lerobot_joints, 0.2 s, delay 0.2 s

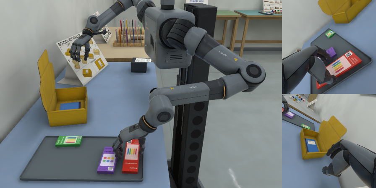R joints 123 110 -147 123 -48 21 129, 466 -228 1055, 12 13 -98, 70 70 17, 40, tips 17 19 124, 26 75 125, 6 75 125, -15 75 121. L joints -55 43 22 137 61 -48 -14, 300 411 888, 1 -4 -100, -97 25 -1, 57, tips 17 -9 124, 27 -83 125, 6 -83 125, -16 -83 121. Torso joints 713. Base. Camera 407 1108 1470, -19 -88 -44, -98 21 0
{"right_j1.pos": 123.1, "right_j2.pos": 109.6, "right_j3.pos": -147.5, "right_j4.pos": 122.6, "right_j5.pos": -48.1, "right_j6.pos": 20.9, "right_j7.pos": 128.9, "right_grip.pos": 41, "right_thumb_x.pos": 16.8, "right_thumb_y.pos": 18.7, "right_thumb_z.pos": 123.8, "right_index_x.pos": 26.0, "right_index_y.pos": 74.6, "right_index_z.pos": 124.8, "right_middle_x.pos": 5.6, "right_middle_y.pos": 75.2, "right_middle_z.pos": 124.7, "right_ring_x.pos": -15.1, "right_ring_y.pos": 75.3, "right_ring_z.pos": 121.2, "left_j1.pos": -54.9, "left_j2.pos": 43.2, "left_j3.pos": 21.9, "left_j4.pos": 137.3, "left_j5.pos": 60.6, "left_j6.pos": -47.8, "left_j7.pos": -14.1, "left_grip.pos": 60, "left_thumb_x.pos": 17.1, "left_thumb_y.pos": -9.1, "left_thumb_z.pos": 124.1, "left_index_x.pos": 26.8, "left_index_y.pos": -82.7, "left_index_z.pos": 124.9, "left_middle_x.pos": 5.6, "left_middle_y.pos": -82.8, "left_middle_z.pos": 124.8, "left_ring_x.pos": -15.8, "left_ring_y.pos": -83.0, "left_ring_z.pos": 120.7, "t1.pos": 712.9, "forward.pos": 0.0, "left.pos": 0.0, "turn_left.pos": 0.0}

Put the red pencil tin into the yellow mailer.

{"right_j1.pos": 123.1, "right_j2.pos": 109.6, "right_j3.pos": -147.5, "right_j4.pos": 122.6, "right_j5.pos": -48.1, "right_j6.pos": 21.0, "right_j7.pos": 128.9, "right_grip.pos": 41, "right_thumb_x.pos": 16.7, "right_thumb_y.pos": 18.6, "right_thumb_z.pos": 123.8, "right_index_x.pos": 26.1, "right_index_y.pos": 74.4, "right_index_z.pos": 124.9, "right_middle_x.pos": 5.6, "right_middle_y.pos": 74.7, "right_middle_z.pos": 124.8, "right_ring_x.pos": -15.5, "right_ring_y.pos": 75.1, "right_ring_z.pos": 121.2, "left_j1.pos": -54.2, "left_j2.pos": 43.0, "left_j3.pos": 20.5, "left_j4.pos": 136.1, "left_j5.pos": 59.8, "left_j6.pos": -47.0, "left_j7.pos": -14.7, "left_grip.pos": 52, "left_thumb_x.pos": 17.2, "left_thumb_y.pos": -13.6, "left_thumb_z.pos": 124.0, "left_index_x.pos": 26.8, "left_index_y.pos": -79.5, "left_index_z.pos": 124.9, "left_middle_x.pos": 5.6, "left_middle_y.pos": -81.3, "left_middle_z.pos": 124.8, "left_ring_x.pos": -16.1, "left_ring_y.pos": -82.5, "left_ring_z.pos": 120.7, "t1.pos": 712.9, "forward.pos": 0.1, "left.pos": 0.0, "turn_left.pos": 0.0}
